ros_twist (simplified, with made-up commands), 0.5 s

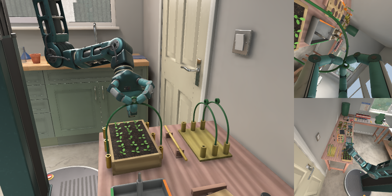R 294 -407 187, -4 -98 -18, -1 -18 98, 11, tips 0 -9 135, 14 8 135, -14 8 135. Camera 184 -836 374, 29 89 -35, 95 -31 0

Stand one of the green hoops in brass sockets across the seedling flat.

twist: {linear: {x: 0.001, y: -0.002, z: -0.026}, angular: {x: 0.02, y: 0.00, z: -0.03}}
gripper: {position: 0.000}
thumb: {thumb_x: 0.000, thumb_y: 0.000, thumb_z: 0.000}
index: {index_x: 0.000, index_y: 0.000, index_z: 0.000}
middle: {middle_x: 0.000, middle_y: 0.000, middle_z: 0.000}
